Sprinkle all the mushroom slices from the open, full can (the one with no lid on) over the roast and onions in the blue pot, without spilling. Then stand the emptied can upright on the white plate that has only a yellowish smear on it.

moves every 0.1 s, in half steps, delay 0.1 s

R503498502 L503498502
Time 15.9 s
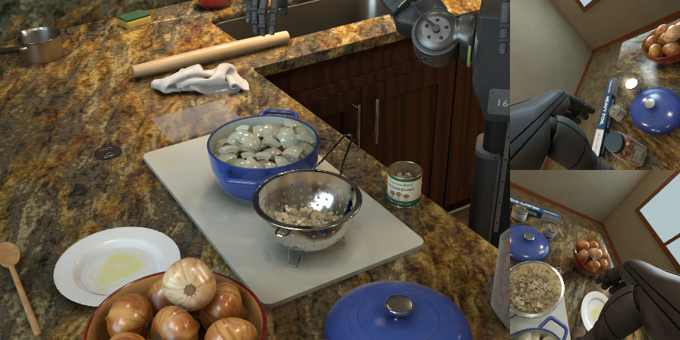C532 R502621575500600500469500405081t513490603i518589604m503590605r489590602l476588586e541604657 L589613522500600500531500595080t513510603i518411604m503410605r489410602l476412586e672577554

R503494502 L503496502
R503486502e500488500 L503486502e497488500
R504472501e500472500 L503472502e497472500
R504454501e500456500 L504454501e498456499
R504440501e498446499 L504440501e497446500
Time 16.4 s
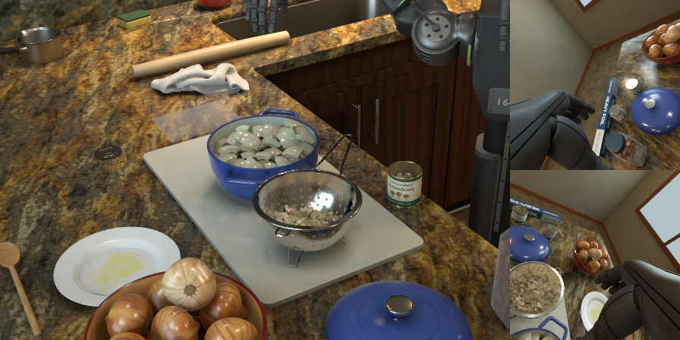C532 R502619575500600500469500405081t513490603i518589604m503590605r489590602l476588586e541603657 L589611522500600500531500595080t513510603i518411604m503410605r489410602l476412586e672576554

R503428502e498440496 L504430501e497442500
R503430502e498440496 L503432502e497440500
R503434502e498440499 L503436502e497440500
R503436502e498440499 L503436502e497440500
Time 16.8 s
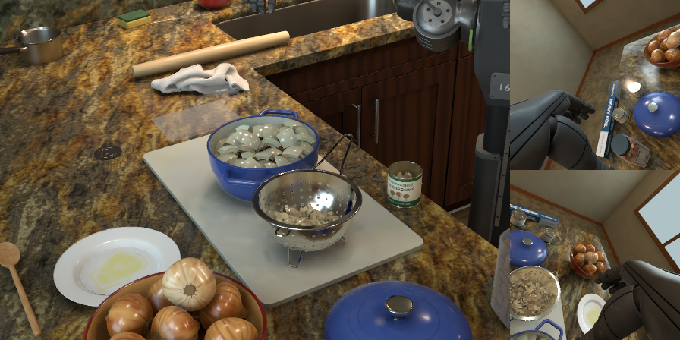C532 R502610575500600500469500405081t513490603i518589604m503590605r489590602l476588586e541594657 L589601522500600500531500595080t513510603i518411604m503410605r489410602l476412586e672567554

R503436502e500440500 L503436502e497440500
R503438502e500440500 L503438502e497440500
R503440502e500442500 L503440502e497440500
R503442502e499442502 L503442502e497440500
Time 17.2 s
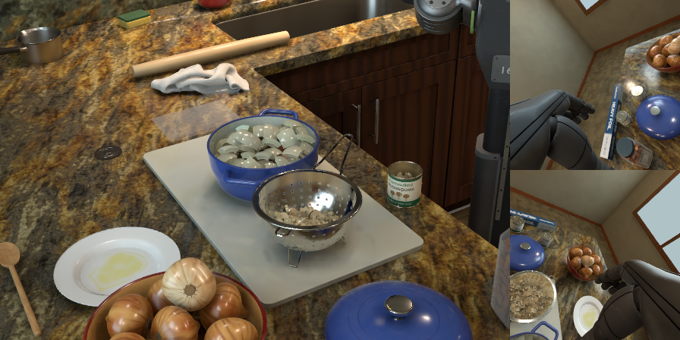C532 R502600575500600500469500405081t513490603i518589604m503590605r489590602l476588586e541585657 L589592522500600500531500595080t513510603i518411604m503410605r489410602l476412586e672558554

R503438502e498442499 L504440501e497440500
R503440502e498442499 L504440501e498440499
R504438501e498442499 L504440501e498440499
R504442501e500442500 L503442502e500440500
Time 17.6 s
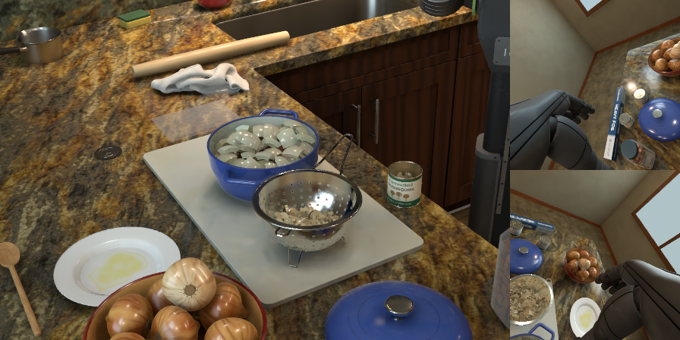C532 R502591575500600500469500405081t513490603i518589604m503590605r489590602l476588586e541575657 L589583522500600500531500595080t513510603i518411604m503410605r489410602l476412586e672549554

R504450501e500444503 L503450502e500440500
R503462502e499456504 L503462502e500452500
hold
hold
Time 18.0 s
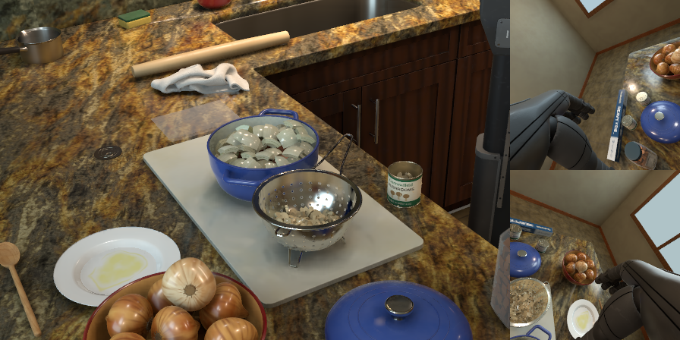C532 R502583575500600500469500405081t513490603i518589604m503590605r489590602l476588586e541567657 L589575522500600500531500595080t513510603i518411604m503410605r489410602l476412586e672540554

hold
hold
hold
R504500498
R506510487503496500500
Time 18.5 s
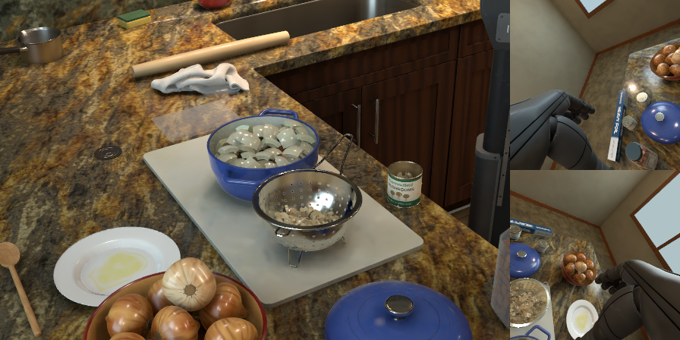C532 R502582575500600500469500405081t513490603i518589604m503590605r489590602l476588586e541565657 L589574522500600500531500595080t513510603i518411604m503410605r489410602l476412586e672538554

R511530471507488497500
R518556449512480496500e455512464
R526582428517472493500e433524449
R537612411520464489500e418538433
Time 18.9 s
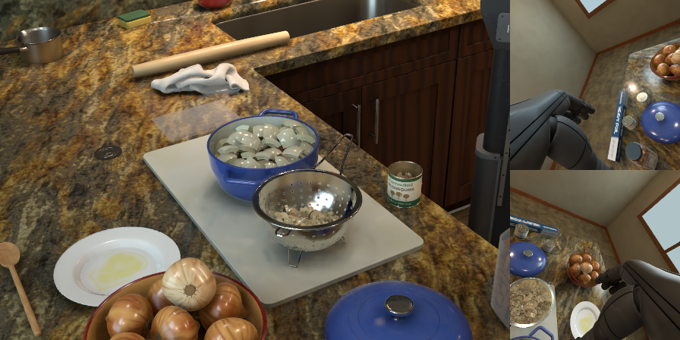C532 R503587570501600504475504403081t513490603i518589604m503590605r489590602l476588586e538566655 L589574522500600500531500595080t513510603i518411604m503410605r489410602l476412586e672538554

R551638402522456486500e405556419
R569662402520450482500e399580410
R587682407518444478500e397608406
R607694421513444470500e402640407
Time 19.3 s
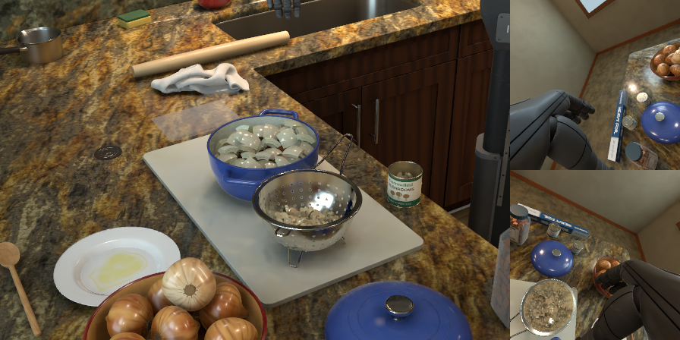C532 R510608555506598517499517402081t513490603i518589604m503590605r489590602l476588586e525572643 L589574522500600500531500595080t513510603i518411604m503410605r489410602l476412586e672538554

R624700438508446467500e415668419
R635700460501452460500e437692434
R644690483495460455500e463716459 Le497500500
R646676504490470452500
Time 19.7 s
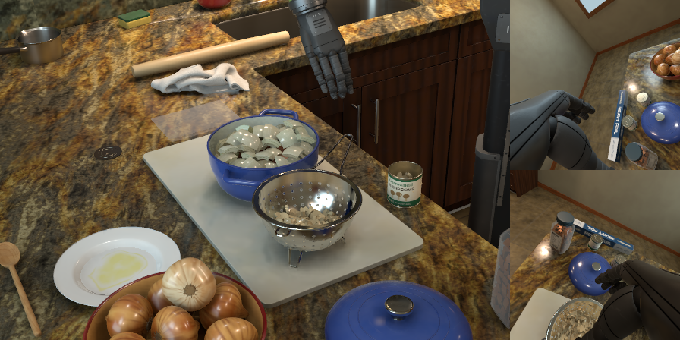C532 R529639545517595526530520407081t513490603i518589604m503590605r489590602l476588586e511595630 L589574522500600500531500595080t513510603i518411604m503410605r489410602l476412586e672538554

R640656522486484451500e528734519
R629636539484498453500e562726551
R613618555484512457500e595704581
R593600565486524461500e620674604
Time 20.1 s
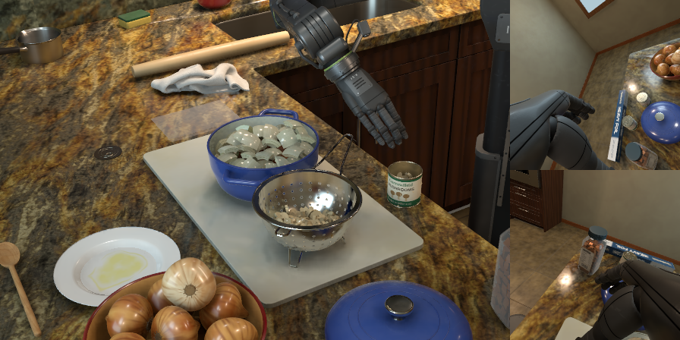C532 R550664548539589522542504409081t513490603i518589604m503590605r489590602l476588586e512629630 L589574522500600500531500595080t513510603i518411604m503410605r489410602l476412586e672538554

R573586573488534468500e642640618
R554572577494542474500e653604624
R536562581500546483500e659570621
R525554583505546489500e655540613
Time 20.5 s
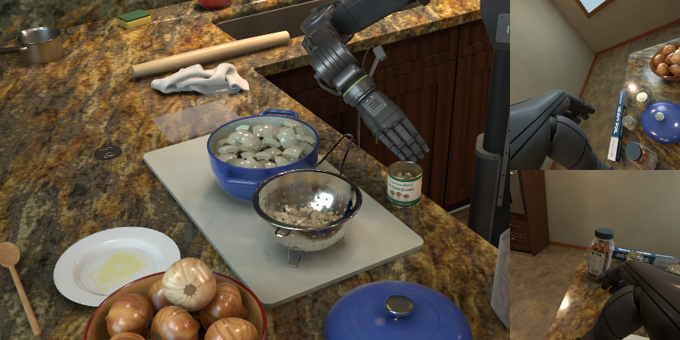C532 R562677558557582508525492404081t513490603i518589604m503590605r489590602l476588586e532654647 L589574522500600500531500595080t513510603i518411604m503410605r489410602l476412586e672538554

R513546582509546494500e647514600
R507538578511542498500e632498587
R502530570512536501500e613486569
R500522559512528504500e590484553
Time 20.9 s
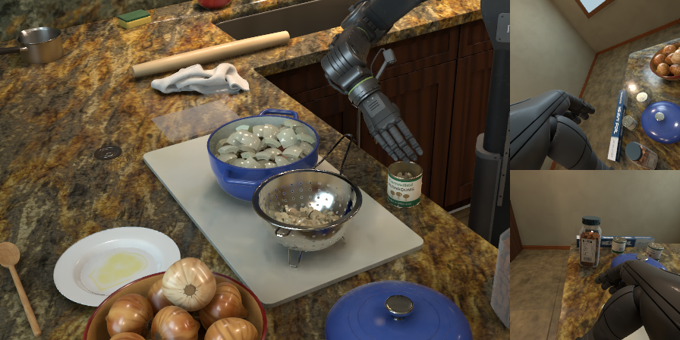C532 R564683568560580497503494400081t513490603i518589604m503590605r489590602l476588586e556659663 L589574522500600500531500595080t513510603i518411604m503410605r489410602l476412586e672538554

R501516544509520504500
R501508527508512503500
R502504514
hold
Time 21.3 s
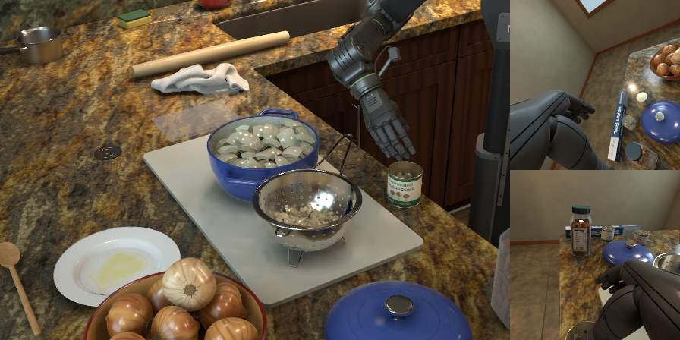C532 R564687576559581493489500401081t513490603i518589604m503590605r489590602l476588586e568656670 L589574522500600500531500595080t513510603i518411604m503410605r489410602l476412586e672538554

hold
R502500501500500500500
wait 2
R503506502500508497500
R503516502499516492500
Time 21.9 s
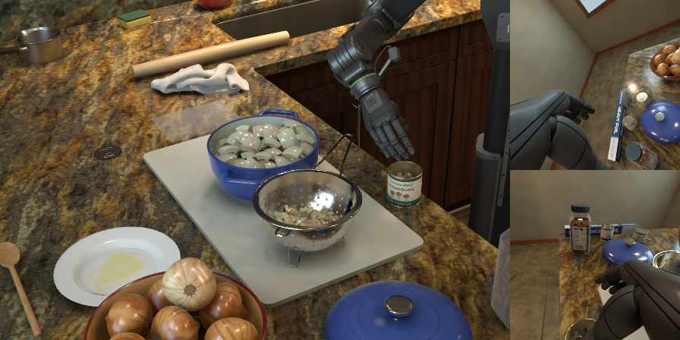C532 R564687577559581494489500401081t513490603i518589604m503590605r489590602l476588586e568656671 L589574522500600500531500595080t513510603i518411604m503410605r489410602l476412586e672538554

R504530505498526486500
R504542508495536482500
R505550511494542481500
R505554513494546481500
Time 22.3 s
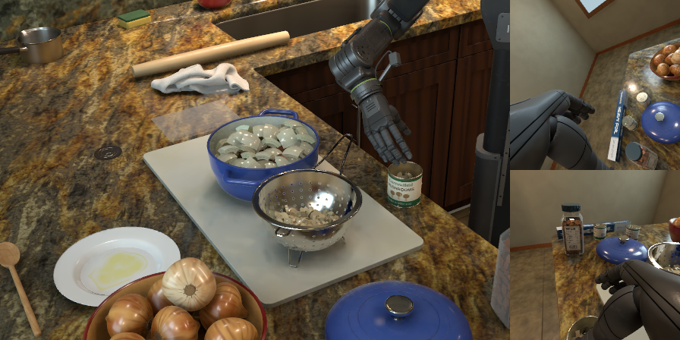C532 R564690577562577486478500402081t513490603i518589604m503590605r489590602l476588586e575657672 L589574522500600500531500595080t513510603i518411604m503410605r489410602l476412586e672538554

R506556512493548483500
R506558512493548483500
R506560509491546484500
R507560507492544487500e577498488
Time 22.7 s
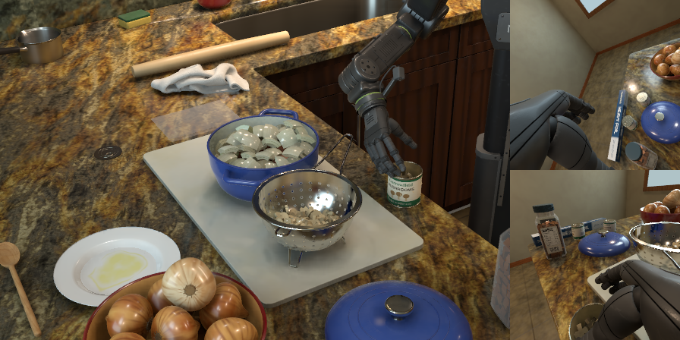C532 R565699578564570467455500411081t513490603i518589604m503590605r489590602l476588586e590657671 L589574522500600500531500595080t513510603i518411604m503410605r489410602l476412586e672538554

R505554506494538491500e551494494
R504548505496532495500e528490502
R502536504498524496500e510490507
R503526502498516499500e500490507
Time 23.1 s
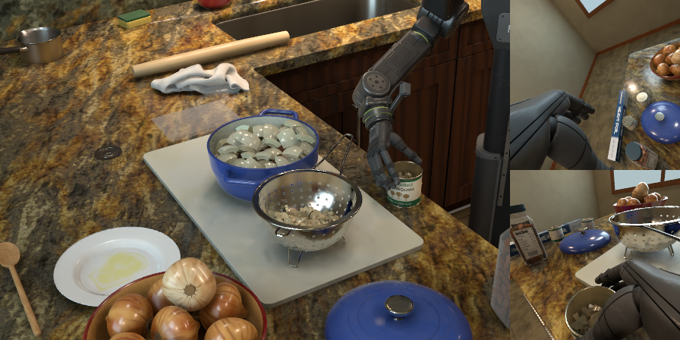C532 R565707578559564451437500423081t513490603i518589604m503590605r489590602l476588586e600657670 L589574522500600500531500595080t513510603i518411604m503410605r489410602l476412586e672538554

hold
R502508501500504500500
hold
hold
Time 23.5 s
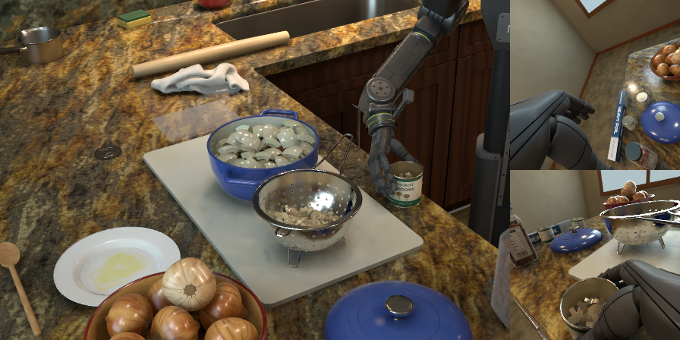C532 R565711578556563447431500427081t513490603i518589604m503590605r489590602l476588586e600656671 L589574522500600500531500595080t513510603i518411604m503410605r489410602l476412586e672538554

hold
hold
R503498500
Rt500505501i500495501m500495500r500495500l500497502
hold
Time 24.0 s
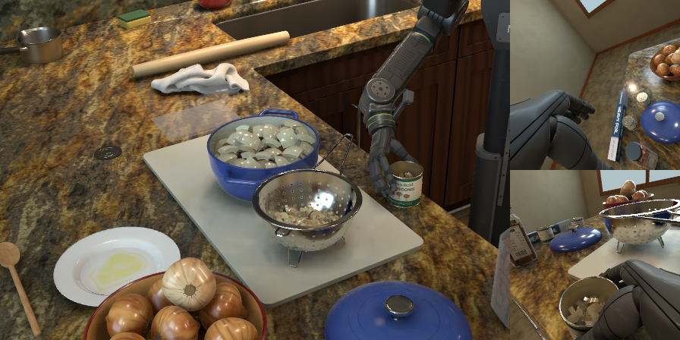C532 R565711579556563447431500427081t513490603i518589604m503589605r489590602l476588586e600656671 L589574522500600500531500595080t513510603i518411604m503410605r489410602l476412586e672538554

Rt500504501i500495501m500495500r500495500l500497502
Rt500506500i500494500m500495500r500495500l500496502
Rm500495500r500495500
Rt500504500i500501500m500495500r500495500l500497502
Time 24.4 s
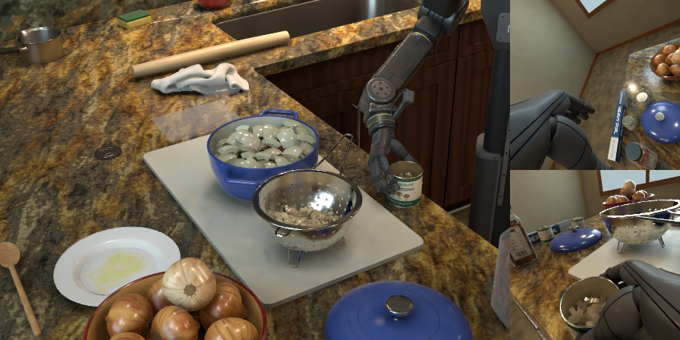C532 R565711578556563447431500427071t513498605i518581605m503582605r490582602l476583589e600656671 L589574522500600500531500595080t513510603i518411604m503410605r489410602l476412586e672538554

Rt500505500m500495500r500495500
Rt500505500m500495500r500495500l501496502
Rt500505500m500501500r500495500l500495502
Rt500505500i500497500m500499500r500499500l500498501
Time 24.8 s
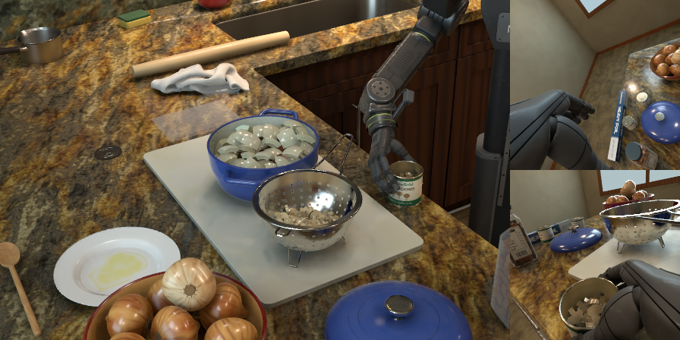C532 R565711578556563447431500427066t513502604i518583605m503578605r490577602l477579590e600656671 L589574522500600500531500595080t513510603i518411604m503410605r489410602l476412586e672538554

Rt500517500i500491502m500495500r500498500
Rt501529497i500485501m500491499r500496500
Rt501531496i500486501m500490499r500495500
Rt502531495i500487500m500490499l500499500
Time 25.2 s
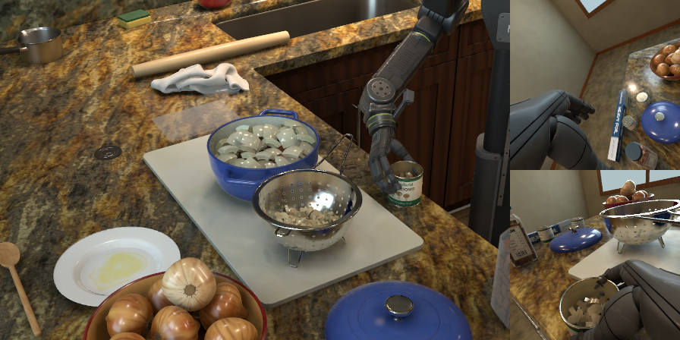C532 R565711579556563447431500427061t513504605i518578606m503577605r489577602l477577591e600656671 L589574522500600500531500595080t513510603i518411604m503410605r489410602l476412586e672538554

Rm500490499r501494500
Rt501531495
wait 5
R503498500
hold
hold
hold
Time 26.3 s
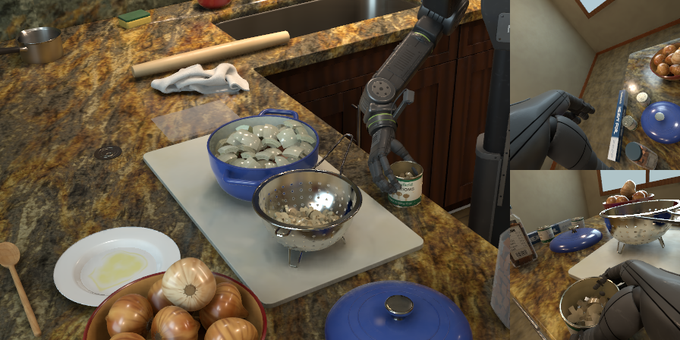C532 R565711578556563447431500427060t514505605i518578606m503578605r489577602l477576591e600656671 L589574522500600500531500595080t513510603i518411604m503410605r489410602l476412586e672538554

R502488501
R502472501
R502446501500494500500
R501420498500488500500
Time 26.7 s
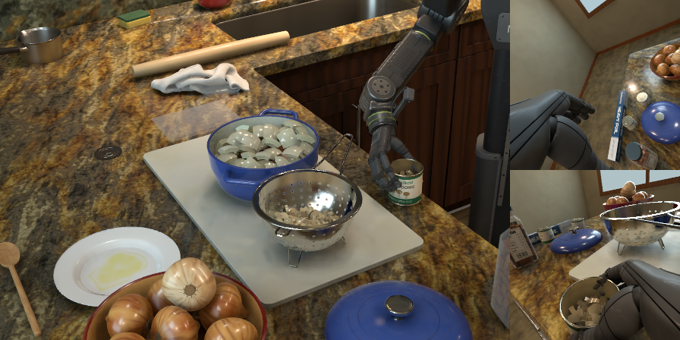C532 R565709578556563447431500427060t514505605i518578606m503578605r489577602l477576591e600655671 L589574522500600500531500595080t513510603i518411604m503410605r489410602l476412586e672538554

R497392498500478500500
R490374493500472500500t499531495i499487501
R470370484498468499500e397482521
R445378474498468499500e389520491
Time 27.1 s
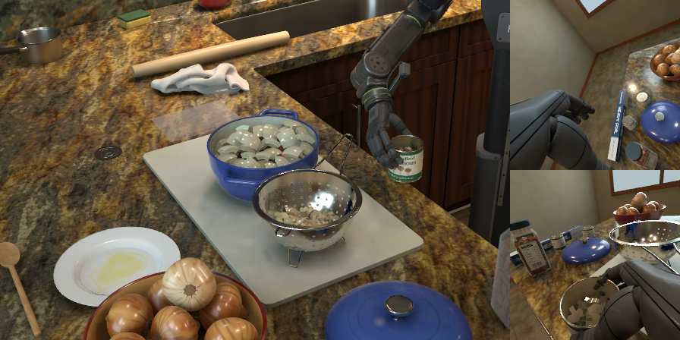C532 R564693578562564453440500420060t513505605i517578606m503578605r489577602l477576591e594650676 L589574522500600500531500595080t513510603i518411604m503410605r489410602l476412586e672538554

R416394466498472499500e384554460
R394410463498474499500e372558445
R378426466500478500500e358540442
R369438472499480502500e351512447
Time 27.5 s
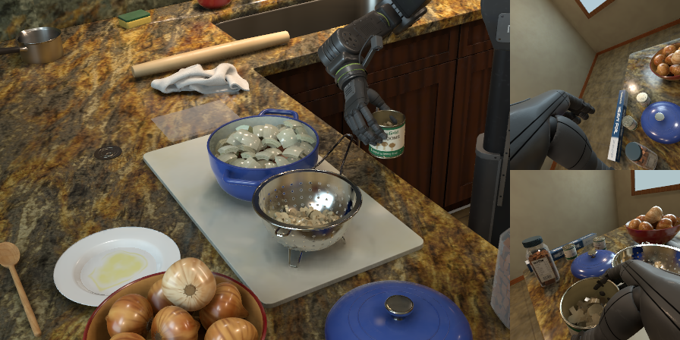C532 R552677574569563464453500412060t512505605i517578606m503578605r489577602l477576591e576655673 L589574522500600500531500595080t513510603i518411604m503410605r489410602l476412586e672538554

R363448483500482503500e357486454 L504500501
R361456493501484506500e370472456
R359462506502484511500e380452465
R360468519502484518500e395440473
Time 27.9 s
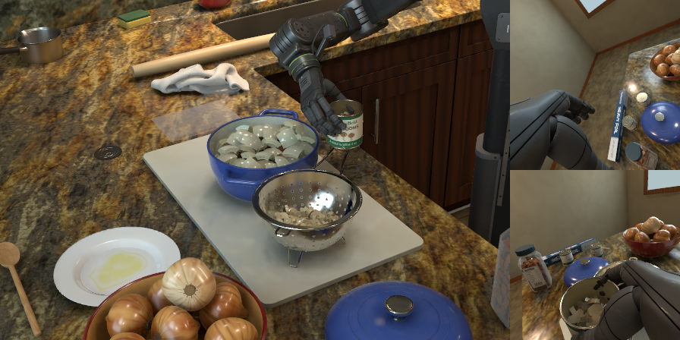C532 R530669572571564471462501407060t512505605i517578606m503578605r489577602l477576591e554655666 L589574522500600500531500595080t513510603i518411604m503410605r489410602l476412586e672538554

R363476531504484529500e409430480
R368482542504484537500e425432485
R380488550506486543500e443432494
R392492556506486548500e460442499
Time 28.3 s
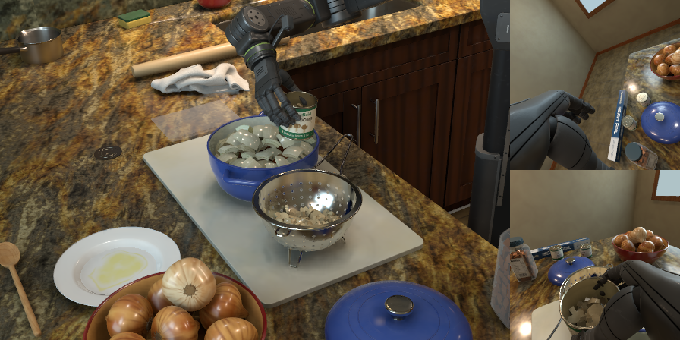C532 R511666576566572477469498405060t512505605i517578606m503578605r489577602l477576591e538645662 L589574522500600500531500595080t513510603i518411604m503410605r489410602l476412586e672538554

R409498556506486551500e474456502
R423502554506486551500
R440506548505486552500
R453510543503488551500
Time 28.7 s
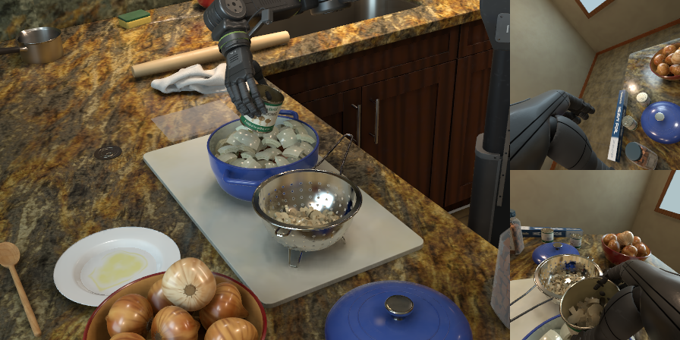C532 R493666585545588485479494402060t512505605i517578606m503578605r489577602l477576591e533638662 L589574522500600500531500595080t513510603i518411604m503410605r489410602l476412586e673538554

R471512531503488551500
R485512521502488550500
R498510510501486552500
R507508505499484550500
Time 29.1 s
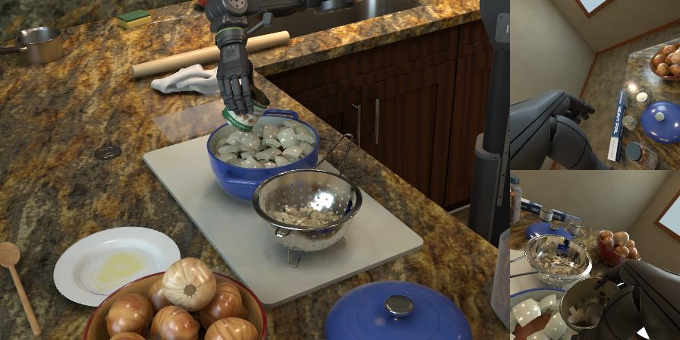C532 R487668589521597488487491401060t512505605i517578606m503578605r489577602l477576591e535638663 L589574522500600500531500595080t513510603i518411604m503410605r489410602l476412586e672538554

R511506498499484550500
R514506498497484549500
R515506496496484548500e540532513
R517508497496484548500e546544508
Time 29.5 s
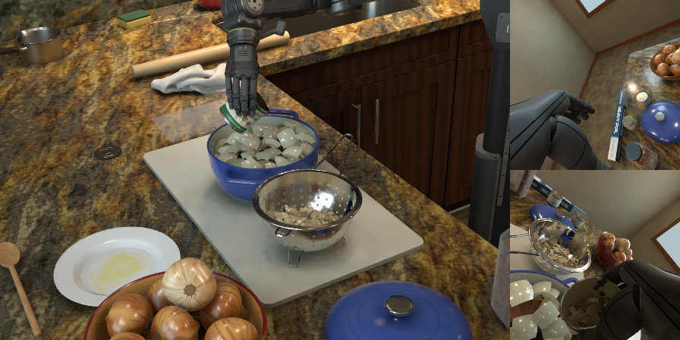C532 R488670589495599488499488401060t512505605i517578606m503578605r489577602l477576591e540641666 L589574522500600500531500595080t513510603i518411604m503410605r489410602l476412586e672538554

R517510497494484547500e551550504
R518512498493484549500e557558498
R518514498492486543500e559562492
R516514499491488540500e557556491
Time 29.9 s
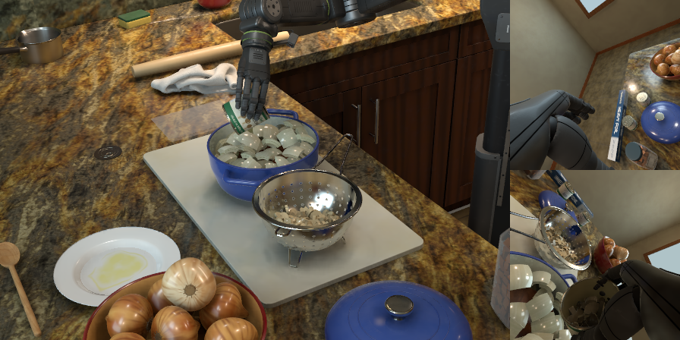C532 R489672589474595485509487401060t512505605i517578606m503578605r489577602l477576591e548648667 L589574522500600500531500595080t513510603i518411604m503410605r489410602l476412586e672538554

R513512499494490530500t502532494i500485500m500488499r500495500l500498501
R510510500497492522500
R507504500498496513500
hold
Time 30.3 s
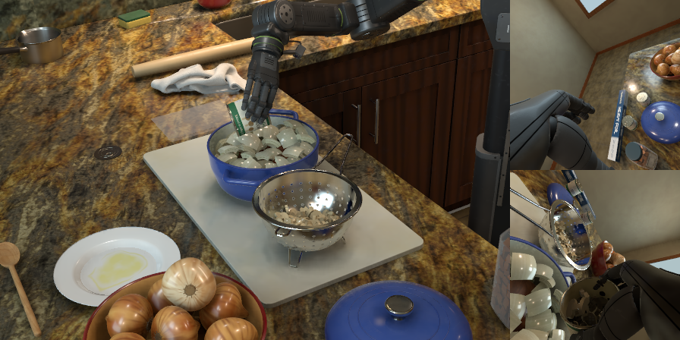C532 R490674588458588479518486403060t514505605i517578606m503577605r489576602l477574592e555655666 L589574522500600500531500595080t513510603i518411604m503410605r489410602l476412586e672538554

hold
hold
hold
R503498502
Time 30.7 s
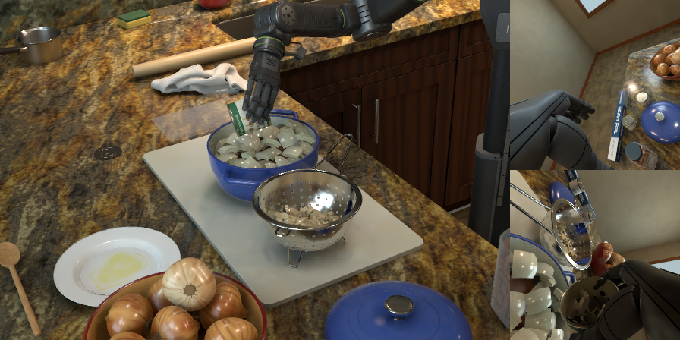C532 R490674588456587479518486403060t514505605i517578606m503577605r489576602l477574592e557656666 L589574522500600500531500595080t513510603i518411604m503410605r489410602l476412586e672538554

hold
R506504502498498506500
R509514501496494517500
R514526500492490529500
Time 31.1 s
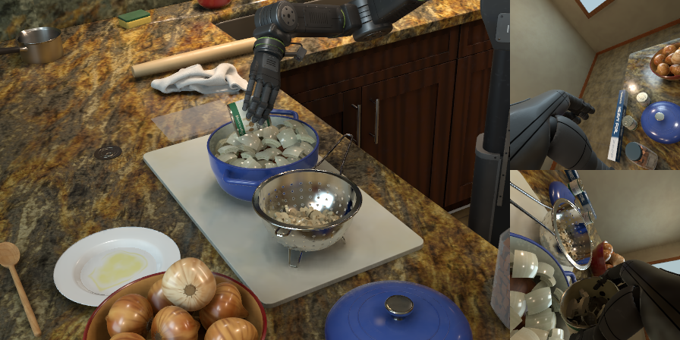C532 R490674588455587479519486403060t514505605i517578606m503577605r489576602l477574592e557656666 L589574522500600500531500595080t513510603i518411604m503410605r489410602l476412586e672538554

R518536503489488536500
R518538503490488539500
R518534503489488536500
R504526498490490532500
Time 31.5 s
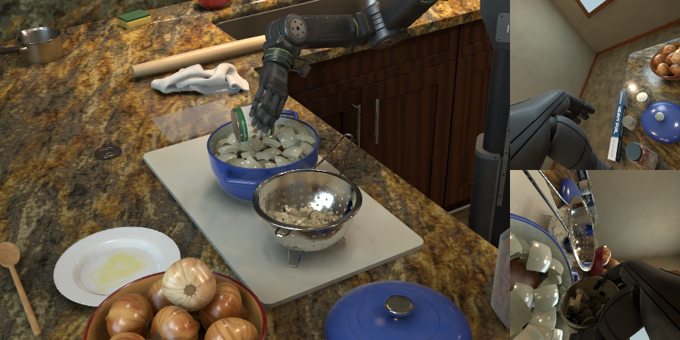C532 R491679588444578472526485405060t514505605i517578606m503577605r489576602l477574592e565661666 L589574522500600500531500595080t513510603i518411604m503410605r489410602l476412586e672538554

R483516493491490528500
R492510497492492521500
R537506514494494515500
R543504515498498510500
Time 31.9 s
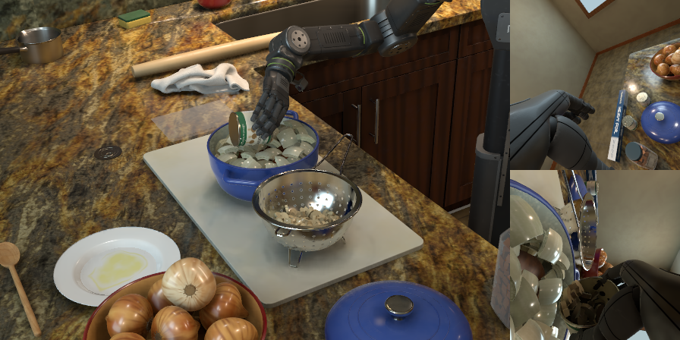C532 R490682587433566465534485407060t514505605i517578606m503577605r489576602l477574592e570664664 L589574522500600500531500595080t513510603i518411604m503410605r489410602l476412586e672538554

R503496500499498509500
R485494494
R515498506499498504500
R525502510498500503500
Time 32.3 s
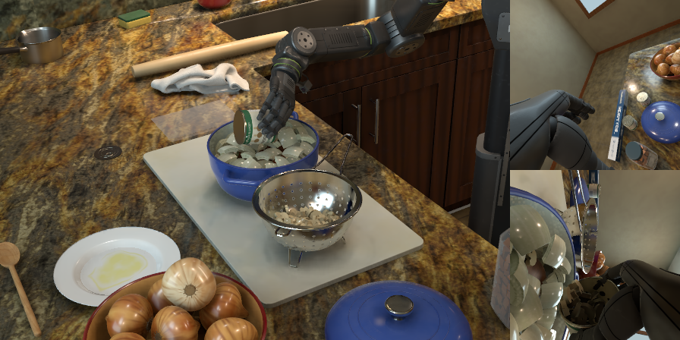C532 R492682588431562463536486408060t514505605i517578606m503577605r489576602l477574592e574665664 L590574522500600500531500595080t513510603i518411604m503410605r489410602l476412586e672538554

R492498497498500503500
R481494492
R517496504
R529498511501500498500
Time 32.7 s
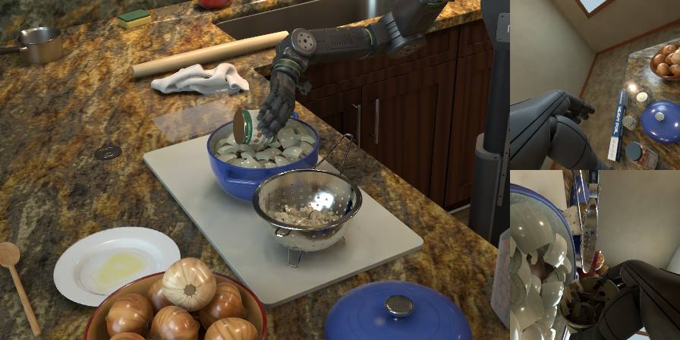C532 R492682588430561463537486408060t514505605i517578606m503577605r489576602l477574592e575666663 L589574522500600500531500595080t513510603i518411604m503410605r489410602l476412586e672538554

R500494500503502492500
R471486492506506485500
R472484495509510472500
R479484502511510471500
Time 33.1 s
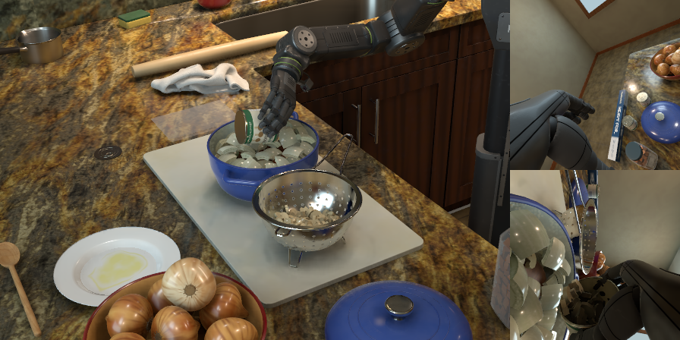C532 R492681588433565465535486407060t514505605i517578606m503577605r489576602l477574592e574665664 L590574522500600500531500595080t513510603i518411604m503410605r489410602l476412586e672538554

R476482510508510474500
R455482515505506482500
R432484521504504488500
R412488524
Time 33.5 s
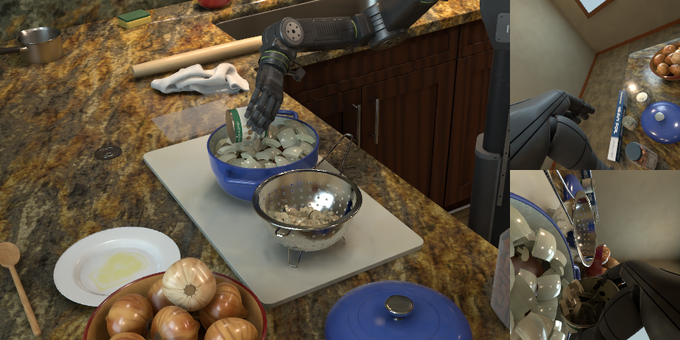C532 R489680589440574470529485405060t514505605i517578606m503577605r489576602l477574592e566661666 L589574522500600500531500595080t513510603i518411604m503410605r489410602l476412586e672538554

R406494527
R407500528499500504500
R418506526498498510500
R436510521495496518500
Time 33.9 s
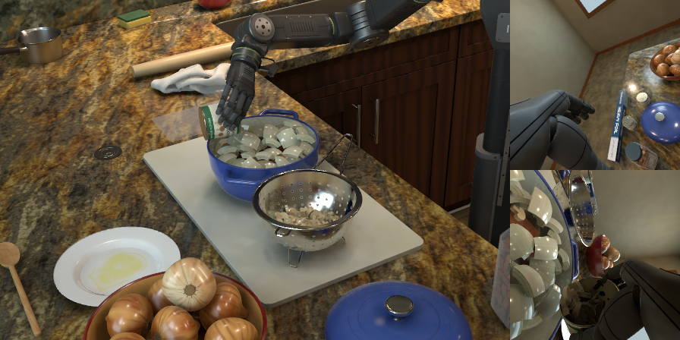C532 R473679593442576471528485405060t514505605i517578606m503577605r489576602l477574592e555659663 L589574522500600500531500595080t513510603i518411604m503410605r489410602l476412586e672538554

R459514513493494524500
R490512510491492530500
R524512514491490530500
R521508508491492528500
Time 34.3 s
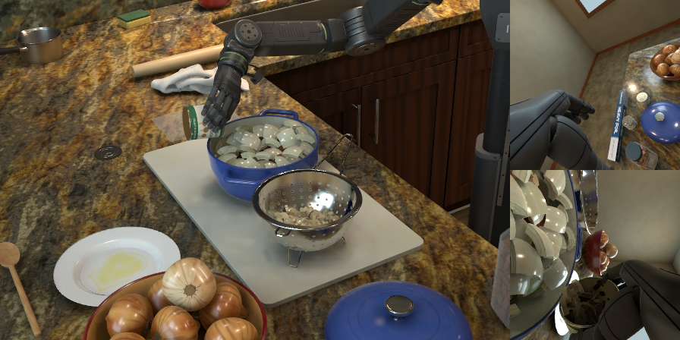C532 R466681595434567466533485407060t514505605i517578606m503577605r489576602l477574592e552661659 L589574522500600500531500595080t513510603i518411604m503410605r489410602l476412586e672538554

R486502495492494521500
R481500492494496515500
R519504508
R532504513497498508500
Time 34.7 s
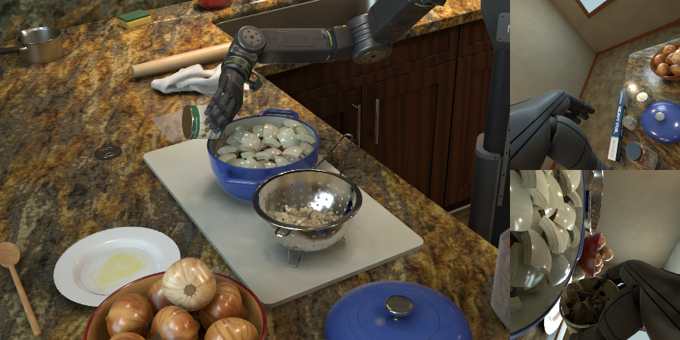C532 R466682595429558461538486409060t514505605i517578606m503577605r489576602l477574592e556665657 L589574522500600500531500595080t513510603i518411604m503410605r489410602l476412586e672538554

R498498499498498506500
R486492492497498508500
R517496504498498506500t501533494i500484500l500499500
R526502511498498506500
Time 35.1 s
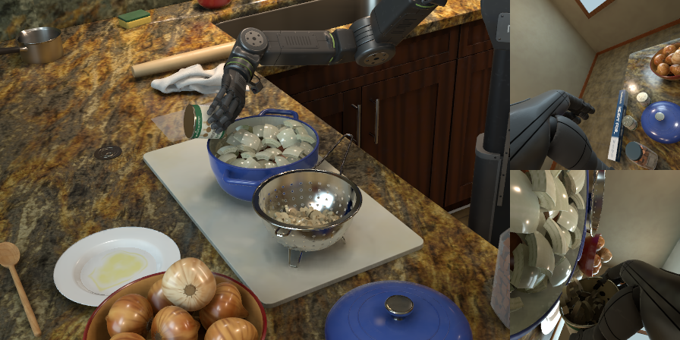C532 R466682595427555459540486409060t514505605i517578606m503577605r489576602l477574592e557666656 L590574522500600500531500595080t513510603i518411604m503410605r489410602l476412586e672538554

R494498498
R481494492498498506500
R515498506
R528500509499498504500
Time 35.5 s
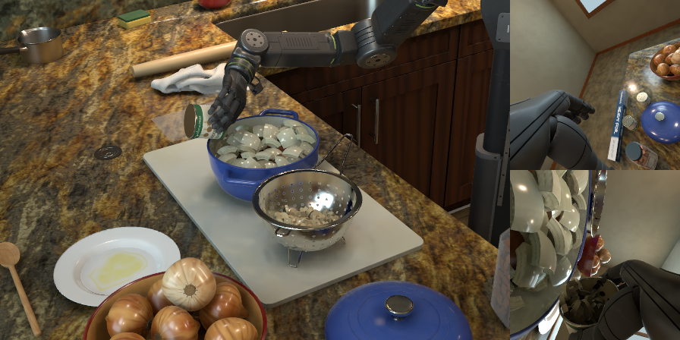C532 R466682595426553458541486410060t515505605i518578606m503577605r489576602l477573592e558667655 L589574522500600500531500595080t513510603i518411604m503410605r489410602l476412586e672538554

R495496497498498503500
R483492493497498505500
R514498508
R527502514498500503500
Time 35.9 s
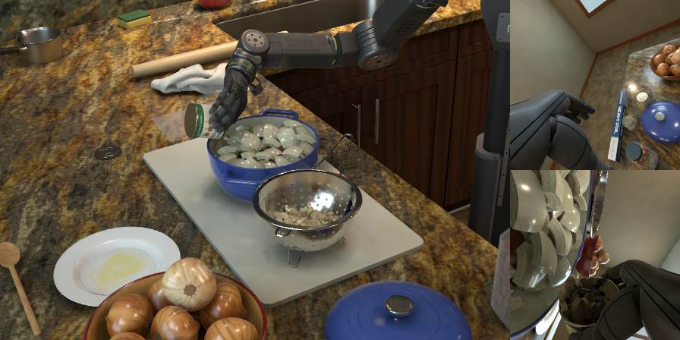C532 R467682595425551457542486410060t515505605i518578606m503577605r489576602l477573592e559668655 L589574522500600500531500595080t513510603i518411604m503410605r489410602l476412586e672538554

R495496507499500504500e494496501
R486492512e484494501
R523498540499498504500e523496516
R539500556498498503500
